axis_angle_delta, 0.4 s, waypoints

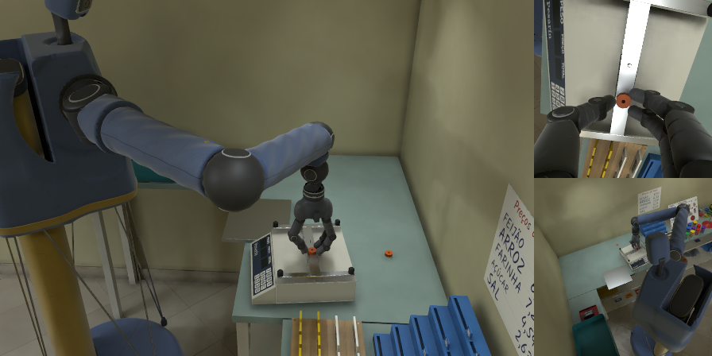R 579 -534 131, 1 0 -100, 95 -32 1, 19, tips 0 -23 176, 15 19 177, -15 19 177. Base. Camera -79 -1553 1048, 39 78 -49, 89 -45 -1

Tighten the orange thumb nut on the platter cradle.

position: 0.0 -0.2 0.0; rotation: -0.01 0.00 1.00 45.2; gripper: 2.3; thumb: 0.0 0.0 0.0; index: 0.0 0.4 0.0; middle: 0.0 0.3 0.0
base: 0.0 0.0 0.0
